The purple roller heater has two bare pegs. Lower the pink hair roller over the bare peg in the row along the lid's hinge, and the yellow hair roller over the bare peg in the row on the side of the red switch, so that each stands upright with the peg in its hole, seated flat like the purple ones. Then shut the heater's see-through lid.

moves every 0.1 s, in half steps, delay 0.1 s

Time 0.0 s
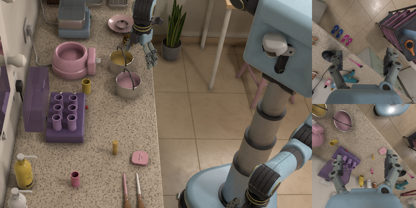C547 R514796588499600500574501433104e539699652 L597814428499600500574500433104e649783484

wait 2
R494498499498500502500
R484496498495500505500
R473494497491500507500
R463494496489500509500
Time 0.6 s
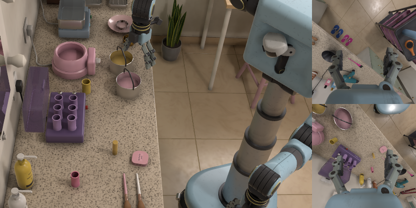C547 R512795587497600498574501433104e539700654 L597814428499600500574501433104e649782484

R453492495487502512500 L502498502
R443490493484502514500
R435488494480504516500
R427490496478504519500
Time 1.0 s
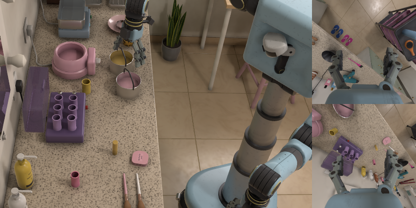C547 R501794586489599487574500432104e539707660 L597814428499600500574501433104e649783484

R421490499478506521500
R415492500478508523500
R413496498478510523500
R411502500478510523500e506612519
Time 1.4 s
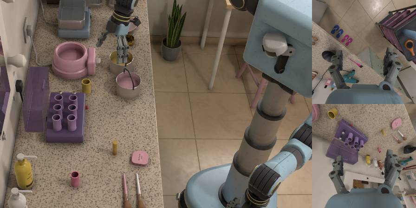C547 R481792586472591471570499428104e539727669 L597814429499600500574501433104e649783484

R413506500479512525500e505640511
R415516496478514523500
R419522493482516520500
R426534485484516518500
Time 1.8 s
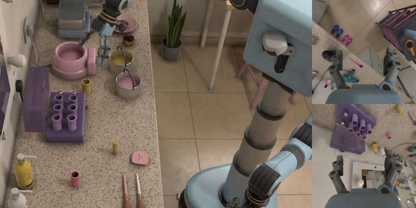C547 R464795586456581462563497422104e540756668 L597814429499600500574500433104e649782484

R434538473486516518500
R445546462487514514500 L500498500
R456550449491512511500
R468552431493510507500
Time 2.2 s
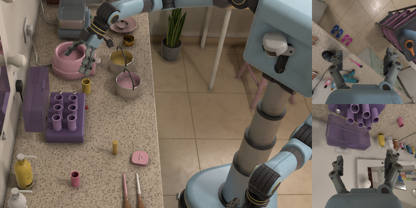C547 R452803580447574459556495418104e541773658 L597813429499600500574500433104e649782484

R482550416495508505500
R493546402496506504500
R503538391
R514530382500500502500
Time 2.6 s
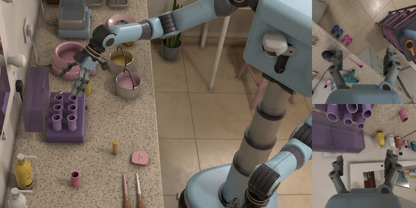C547 R449815562443572460553494415104e543790635 L597813429499600500574500433104e649782484

R526522376502498502500
R532514375502494502500
R538504379504492502500
R541496386504492500500
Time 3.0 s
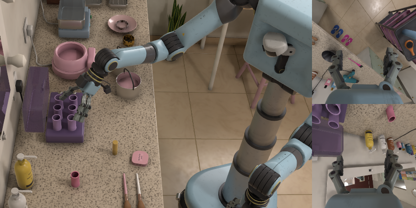C547 R454820536444572459555495417104e547796609 L597813428499600500574500433104e649782484

R542492396502492502500
R539488407502492502500
R537486421502492502500
R533484436502494502500
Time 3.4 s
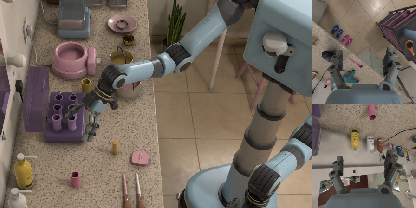C547 R463818512446573457561498421104e552794587 L597813428499600500574500433104e649782484

R526490451502494502500
R518490466
R510496485
R504496496500500500500
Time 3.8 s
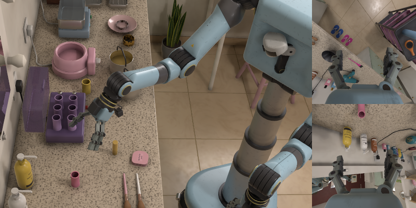C547 R467816504447573457563500422104e555792581 L597814428499600500574500433104e649782484

hold
hold
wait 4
R502498502
hold
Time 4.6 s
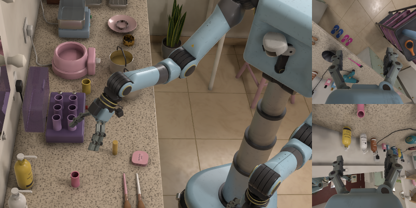C547 R467816504447573457563500422104e555792581 L597813428499600500574501433104e649782484

R500498502
hold
hold
R502504502e500508500 L500504500e500508500
R502516502e500520500 L500516500e500520500
